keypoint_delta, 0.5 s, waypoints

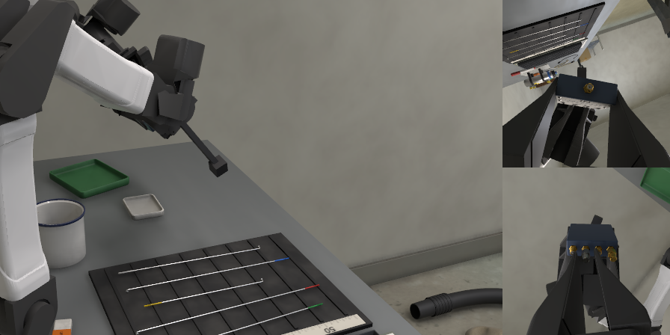R -122 359 1020, -32 27 91, -59 69 -41, 17. L -153 375 1081, 66 45 -60, 74 -51 43, 54. Camera 536, 2 40 92, 100 -5 0

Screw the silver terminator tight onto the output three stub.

R498499503472494490528502508 L500500500493505496507495504
